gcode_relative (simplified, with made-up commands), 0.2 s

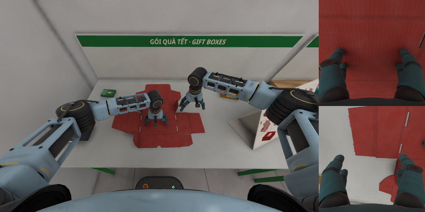R 524 -198 103, 2 -12 -99, -2 99 -12, 112, tips 19 -66 131, 19 66 131, -19 66 131, -19 -66 131. L 467 22 14, 0 0 -100, -2 100 0, 112, tips 19 66 131, 19 -67 131, -19 -66 131, -19 66 131. Base. Head 0 52. Camera 127 0 617, 62 0 -79, 0 -100 0

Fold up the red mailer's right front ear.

T1 G91 G1 X-55.8 Y-26.0 Z-10.0 A-3.3 B-0.1 C0.0 S111.2
T2 G91 G1 X0.0 Y0.0 Z0.0 A0.0 B0.0 C0.0 S101.3
